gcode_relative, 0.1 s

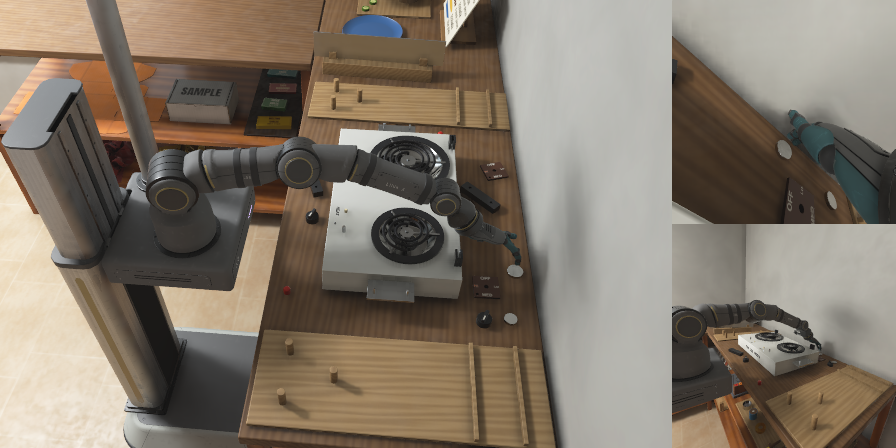R 745 42 31, 10 -1 -100, 98 -14 10, 0, tips 46 88 62, 19 99 99, 3 101 103. Base. Camera 480 -885 1140, -6 67 -74, 100 9 0

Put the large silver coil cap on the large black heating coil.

G91 G1 X0.0 Y0.0 Z0.0 A-0.2 B0.1 C-0.1 S0.5
